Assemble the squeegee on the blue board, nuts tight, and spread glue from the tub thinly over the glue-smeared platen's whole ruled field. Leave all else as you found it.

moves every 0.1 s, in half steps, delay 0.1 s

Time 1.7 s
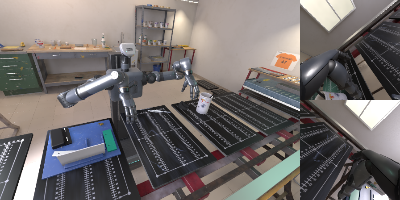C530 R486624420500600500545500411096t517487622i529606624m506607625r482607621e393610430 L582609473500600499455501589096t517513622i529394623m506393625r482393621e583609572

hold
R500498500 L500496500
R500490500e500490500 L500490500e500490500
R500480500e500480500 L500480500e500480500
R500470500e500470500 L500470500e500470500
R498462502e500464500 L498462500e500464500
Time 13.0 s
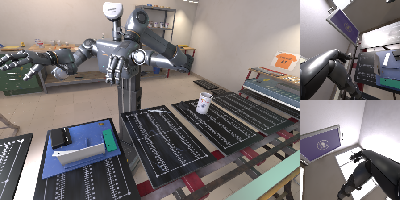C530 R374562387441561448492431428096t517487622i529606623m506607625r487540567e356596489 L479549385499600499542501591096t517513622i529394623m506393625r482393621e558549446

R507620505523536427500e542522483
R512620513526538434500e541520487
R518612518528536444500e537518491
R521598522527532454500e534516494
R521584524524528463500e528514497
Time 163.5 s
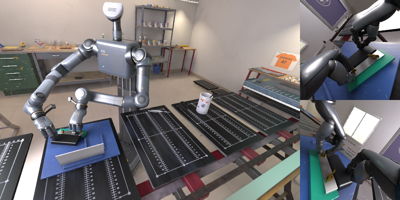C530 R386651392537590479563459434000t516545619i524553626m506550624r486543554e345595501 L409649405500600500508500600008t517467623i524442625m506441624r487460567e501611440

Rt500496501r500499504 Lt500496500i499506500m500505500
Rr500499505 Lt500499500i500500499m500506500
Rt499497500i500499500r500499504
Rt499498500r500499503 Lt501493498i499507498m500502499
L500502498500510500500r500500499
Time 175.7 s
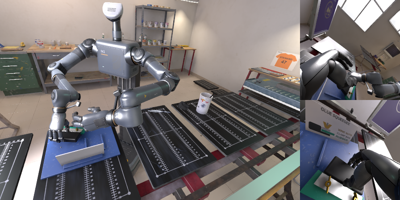C530 R398646395501599517497517401046t514515624i526577625m506578624r485579621e350587488 L445586367434525571570485570036t517479624i526427624m506427625r487460567e538570428

L502500500
Rt508548481i498473493r500494499
R500496502 L500498502
R500486502e500486498 L500490502e502484500
R500470500e500470498 L500474502e502468500
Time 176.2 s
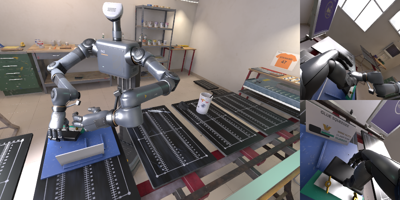C530 R399645395501599517497517401046t514515624i526577625m506578624r485579621e349586487 L445585367434525571570485570036t517479624i526427624m506427625r487460567e538569428

R500456500e500458498 L500458502e502458500
R500448502e500454498 L500450502e502456500
R500448502e500454498 L500450502e502456500
R500454502t509549481e500456498 L500456502e502458500
R500464500e502460500 L500466500e500462500
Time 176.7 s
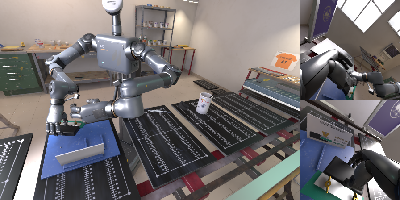C530 R398633395500599517497517401046t515515624i526577625m506578624r485579621e349575487 L445573367434525571570485570036t517479624i526427624m506427625r487460567e539557428

R500478500e502472500 L500482500e498474500
hold
hold
hold
hold
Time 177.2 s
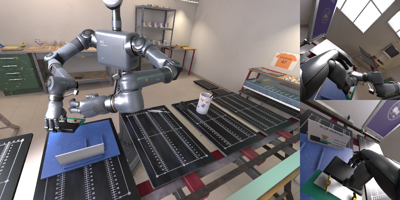C530 R399630395501599517497517401046t516515624i526577625m506578624r485578621e349571487 L445570367434525571570485570036t517479624i526427624m506427625r487460567e538554428

hold
B495500504
B484500511
B471499522
B459499531
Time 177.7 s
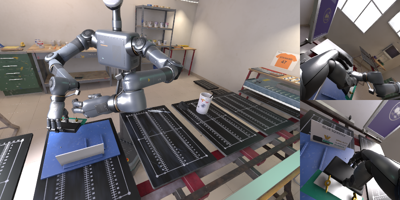C530 R404631397501598517500517402046t516515624i526577625m506578624r485578621e353571490 L451571371433525570568484572036t517479624i526426624m506427625r487460567e544554436

R512490513 L514490516 B449498538
B442498540
B439498542
L497496506500498500500 B440498540
R494500497502500500500 B445498538
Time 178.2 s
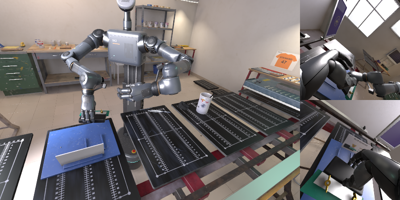C530 R437629423497599516515516403046t516515624i526577625m506578624r485578621e371571504 L488569405422525558556486582036t517479624i526426624m506427625r487460567e568554480

B453498532
B464499524
B476499515
R496500497 L493502495500502500500 B489500506
B498500505
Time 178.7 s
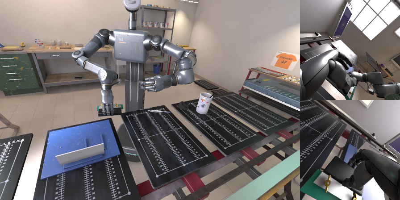C530 R453629438496599516524517404046t516515624i526577625m506578624r485578621e381571513 L505569424417525551549486586036t517479624i526426624m506427625r487460567e579554506

B501500513
B501500526
R506496503 L508498503 B500500540
B500500550
R509492507 B500500558
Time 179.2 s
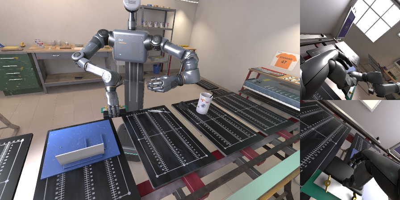C530 R467630435494599516534517407046t516515624i526577625m506578624r485578621e388571503 L520570426413525542540485591036t517479624i526426624m506427625r487460567e586554517

L502500504 B500500564
L498502498 B500500569
R498498498 B500500574
B500500577
L503496506500498500500 B500500579
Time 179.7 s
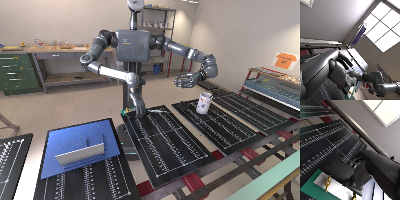C530 R506630439490599514557517420046t516515624i526577625m506578624r485578621e412571484 L559570444405525518514485598036t517479624i526426624m506427625r487460567e598554549

B500500579
R500496504 B500500577
B500500573
B500500567
L496500500 B500500560
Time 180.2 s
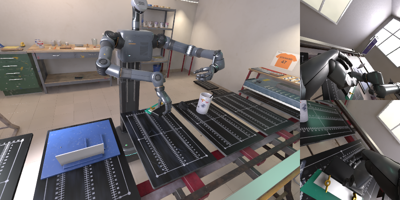C530 R545630455486599511577517439046t516515624i526577625m506578624r485578621e441571471 L594570475404525490485485598036t517479624i526426624m506427625r487460567e602553587

B500500552
R498498498 B500500543
L496498498 B500500534
R496496498 L496498497500502500500 B500500522
R496496498t508549480r499496500 B500500510
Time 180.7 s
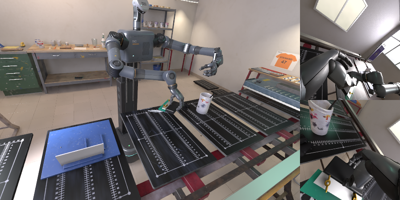C530 R563630467485599508586517451046t516515624i526577625m506578624r485578621e458571467 L609570495406525475471485595036t517479624i526426624m506427625r487460567e599554606

R496498497 L496500497 B504500504
B514500506
Rr499495500 B528500512
B540501519
B549501524
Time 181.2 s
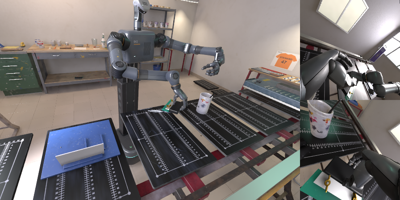C530 R572629462485599508587516454046t516515624i526577625m506578624r485578621e468571458 L617569492407525472468485594036t517479624i526426624m506427625r487460567e605554602

L511506495 B552501524
B551501522
R497494504 B546501521
B537501517
R493492505r499495499 B524500510
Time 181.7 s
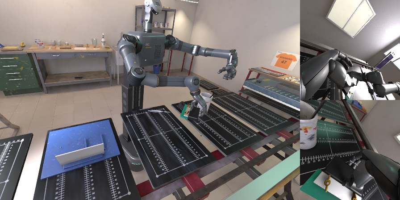C530 R600630450484598507591517462046t516515624i526578625m506578624r485578621e495571438 L642570483410525465460485591036t517479624i526426624m506427625r487460567e619554593

B510500503
hold
hold
hold
hold
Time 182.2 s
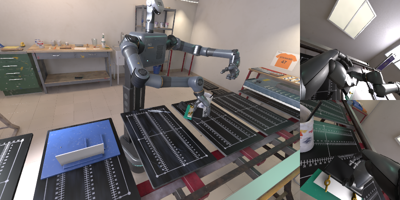C530 R601629450484599506591517462046t517515624i526577625m506578624r485577621e497571437 L643569483410525464460485590036t517479624i526426624m506427625r487460567e621554592

hold
hold
hold
hold
Rt507549480r499496500
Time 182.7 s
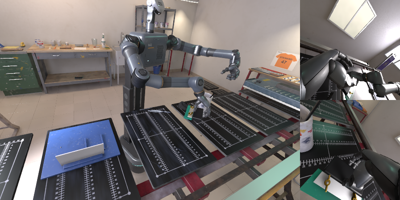C530 R601630449484599507591517462046t517515624i526577625m506578624r485577621e497571436 L644570483410525464460485590036t517479624i526426624m506427625r487460567e621554592

Rr499496500e501514508
Rr499495500e496528515
R498500500r499495499e494532519 L502502500
R481498496498502500500r499495499e479524509 L503516508504500502500
R459496491496504497500r499495499e457514493 L508536517508500503500
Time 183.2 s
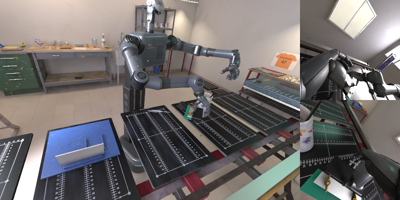C530 R600630449484599506591517462046t517515624i526577625m506578624r485577621e495577439 L644571483410525464460484590036t517479624i526426624m506427625r487460567e621554592

R429496482495508495500r499495500e425508483 L515560524513500505500
R407496477493512493500m500485497r499496500e401506484 L520578530517500504500
R394498470491514493500r499495500e388502487 L517590528517500506500
R391498469491514493500t506549480r499495499e386494492 L511592523515500504500
R391498467493514493500r499495499e385486500 L502592514
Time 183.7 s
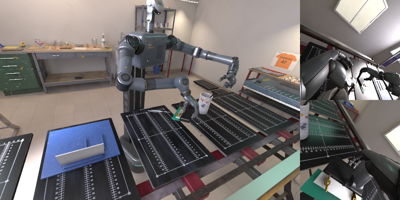C530 R576630441493600500587506451046t516515624i526577625m506578625r485577621e468579436 L649593490409525468461470587036t517479624i526426624m506427625r487460567e620559589

R393498465493514493500i498474493r499495499e386476506 L493586505504502500500
R393496463491514493500r499495499e389466511 L490572501
R395498460491514493500r499495499e391456517 L492552499
R396498458491514493500r499495499e398446522 L494528499
R398498454491514493500r499495500e404436526 L496510500
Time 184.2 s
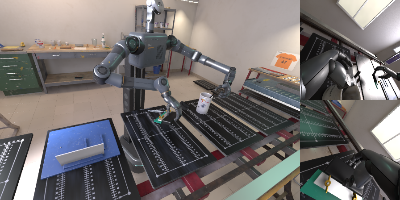C530 R547629430501600492580495440046t516515624i526577625m506578625r485578621e437568440 L647610490408525469462468587036t517479624i526426624m506427625r487460567e618566584

R399498450491512493500r499495500e415424526
R401498445493512493500r499495500e427420529
R403498443493512493500r499495499e443414527
R403498443493512493500t508549480r499495499e455416528
R403498447491512495500r499495499e465414526
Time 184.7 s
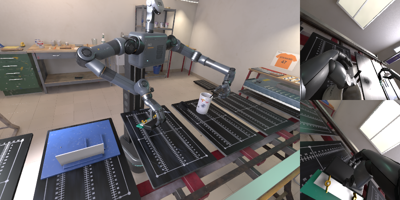C530 R520629414508598484571484432046t515515624i526577625m506578625r485578621e418546448 L647610490408526469462468587036t517479624i526426624m506427625r487460567e618566584

R404498453491512495500r499495499e477416523
R411498466493512495500r499495499
R424500485495510495500r499495500
R431500492495508495500r499496500e460498551
R421498497495510495500r499496500
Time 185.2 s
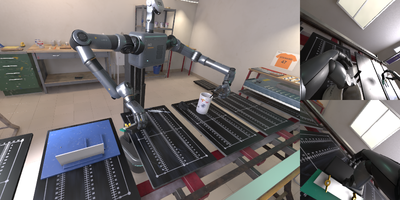C530 R498629406512597478564475427046t516515624i526577625m506578625r485578621e411533457 L647610490408526469462468587036t517479624i526426624m506427625r487460567e618566584

R400496502493512493500r499495499
R386496508491514493500r499495499
R382496510491514493500r499495499
R388498507491514491500r499495499
R392500503491514491500r499495500
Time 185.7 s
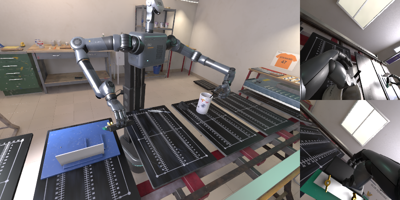C530 R468628407516594468552465422046t516515624i526577625m506578625r485577621e396550498 L647610490408526469462468587036t517479624i526426624m506427625r487460567e618566584

R395500499493514491500r499496500
R397500494493514491500r499496500e563606619
R412502492493512493500t507549480r499495499e562586577
R435502496495510495500i498474494r499495499e541548539
R461498497498506496500i498474494r499495499e520520516
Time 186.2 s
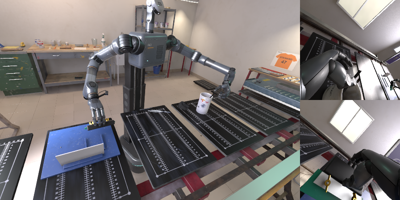C530 R443629405518590460540456420046t516515624i526577625m506578625r485577621e409575526 L647610490408526469462468587036t517479624i526426624m506427625r487460567e618566584

R484498498r499495499e507506505
R496498500500502500500i498474493r499495499e498498500
Ri498474493r499496500e496496500
Ri498474493r499496500e496496498
Ri498474493r499496500
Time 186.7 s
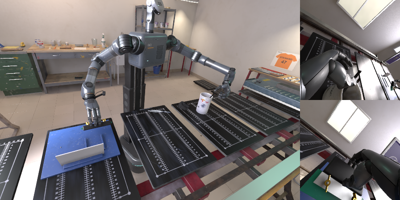C530 R441629405518589459539455420046t516515624i526577625m506578625r485578621e410576526 L647610490408526469462468587036t517479624i526426624m506427625r487460567e618566584

Ri498474493r499495499
Ri498474493r499495499 L498500500500496500500
Rr499495499 L492500501502492498500
Rr499495499 L482500504503486496500
Rr499496500 L474500503503482494500
Rr499496500 L470502502501482492500
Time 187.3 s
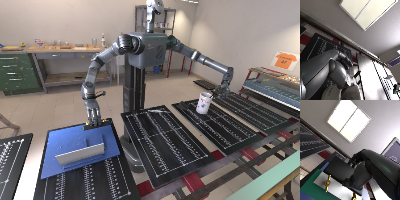C530 R441629405518589459539455420046t516515624i526577625m506578625r485577621e410576526 L645610490412528462454467583036t517479624i526426624m506427625r487460567e617564593

Rr499496500 L469504498501486494500
Rr499495499 L471506491502492498500
Rr499495499 L475508489500496500500
Rr499495499 L483508490
Rr498496499
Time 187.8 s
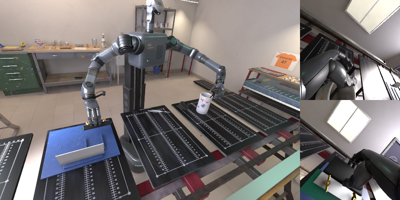C530 R441629405518589459539455419046t516515624i526577625m506578625r485577621e410576526 L637612488417532455446469578036t517479624i526426624m506427625r487460567e615563600

Rr498496500 L498500500
Rr498496500 Lt500497500i500501500m500502500
Ri499474494r498496500 Lt500495500i500504500m500505500
Ri499474494r498495499 Lt500495500m500505500
Ri499474494r498495499 Lt500495500i500504500m500505500
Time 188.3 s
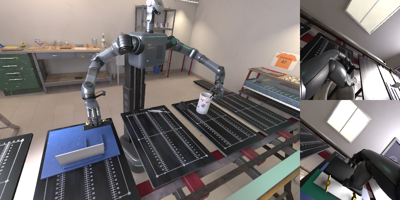C530 R441629405518589459539455420046t516515624i526577625m506578625r485578621e410576526 L637612488417532455446469578031t517476624i526429624m506430625r487460567e615563600

Ri499474493m500485496r498495499 Lt500496500i500504500m500505500
Rt506549480i499474493r498496500 Lt500496500i500504500m500505500
Ri499474493r498496500 Lt500496500i500504500m500505500
Ri499474493r498496500 Lt500496500i500504500m500505500
Ri499475494r498495499 Lt500496500i500504500m500505500
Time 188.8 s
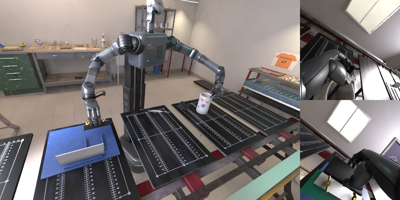C530 R441629405518589459539455420046t515515624i526577625m506578625r485578621e410576526 L637612488417532455446469578018t517470624i525434624m506437625r487460567e615563600

Rt508549480i499475494r498495499 Lt500496500i500504500m500505500
Ri499475494r498495499 Lt500496500i500504500m500505500
Ri499475494r498495500 Lt500496500i500504500m500505500
Ri499475494r498496500 Lt500496500i500504500m500506500
Ri499475494r498495500 Lt500495500i500505500m500505500
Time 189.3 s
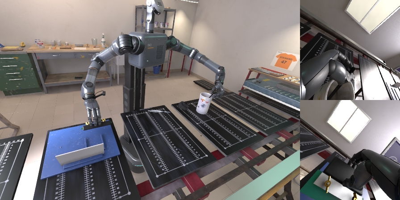C530 R441629405518589459539455420046t515515624i526577625m506578625r485578621e410576526 L637612488417532455446469578006t517465624i525440625m506444625r487460567e615563600

Ri499475494r498495499 Lt500495500i500505500m500501500
Ri499475494r498495499 Lt500500499i500505500
Rt508549480i499475494r498495499 Lt500501499i500505500
Ri499475494r498495500 Lt501489497i500504499m500507497r500500499
Ri499475494r498496500 Lt502478493i499507497m500511495r500500497
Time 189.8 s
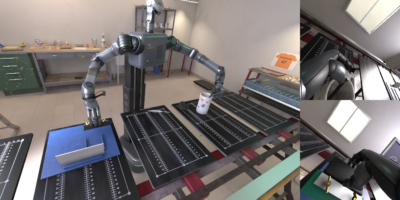C530 R441629405518589459539455420046t515515624i526577625m506578625r485578621e410576526 L637612488417532455446469578002t517465624i524446625m506446625r487460567e615563600

Ri499475494r498496500 Lt504470488i499510495m500514493
Ri499475494r498495499 Lt503473488i499512494r500500497
Rt508549480i499475494r498495499 L498494504494504499500i499513494m500515492r500500497
Ri499475494r498495499 L497486510486510498500r500500497
Ri499475494r498496500 L496480515477514497500r500500497
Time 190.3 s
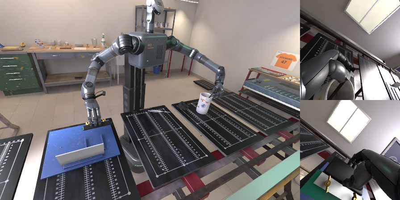C530 R441629405518589459539455419046t516515624i526577625m506578625r485578621e410576526 L636611488416531456447472580000t517460623i524445625m506447625r487460562e615564600

Ri499475494r498496500 L494476519473516497500
Ri499475494r498496500 L494476517476514499500r500500497
Ri499475494r498495499 L497482512482512498500
Ri499475494r498495499 L499492506
Ri499475494r498495499 L498498502498502500500t504475489r500499498
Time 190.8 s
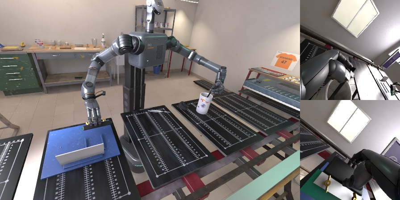C530 R441629405518589459539455420046t516515624i526577625m506578625r485578621e410576526 L635606492412525461457490590000t517460623i524445625m506447625r487460558e613569600

Ri499475494r498496500
Ri499475494r498496500
Ri499475494r498496500 Lr500498499
Ri499475494r498496499
Ri499475494r498495499
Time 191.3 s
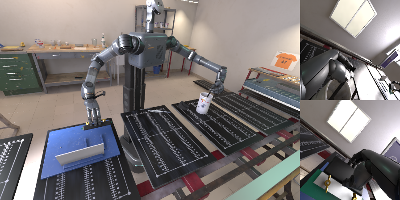C530 R441629405518589459539455420046t516515624i526577625m506578625r485578621e410576526 L635606492411525461458490590000t517460624i524445625m506447625r487458556e613569600

Ri499475494r498496499
Ri499475494r498496500
Ri499475494r498496500
Ri499475494r498496500 L502496500
Ri499475494r498496500 L502490500
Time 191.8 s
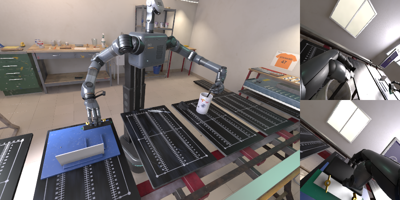C530 R441629405518589459539455420046t516515624i526577625m506578625r485578621e410576526 L635606492411525461458490590000t517460624i524445625m506447625r486457556e613569600

Ri499475494r498496499 L502486500
Ri499475494r498496499 L500484500
Ri499475494r498496499 L500484500
Ri499475494r498496500 L502486500
Ri499475494r498496500 L502486500
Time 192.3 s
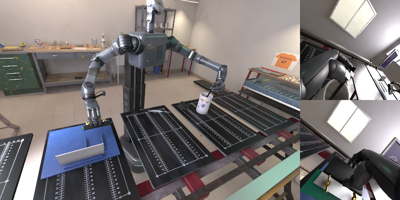C530 R441629405518589459539455420046t516515624i526577625m506578625r485578621e410576526 L635602492411525461458490590000t517460624i524445625m506447625r486457556e613567600

Ri499475494r498496500 L502484500
Ri499475494r498496500 L502484500502500502500
Ri499475494r498496500 L502486500
Ri499475494r498496499 L500486500e496506502
Ri499475494r498495499 L500484500e494510503
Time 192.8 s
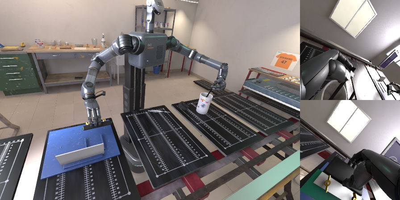C530 R441629405518589459539455420046t516515624i526577625m506578625r485578621e410576526 L635598492411525461458489590000t517460624i524445625m506447625r486457556e614566601

Ri499475494r498496499 L502486502e496504502
Ri499475494r498496500e498496498 L502484502
Ri499475494r498496500 L500482500
Ri499475494r498496500 L502478498
Ri499475494r498496500 L502476500
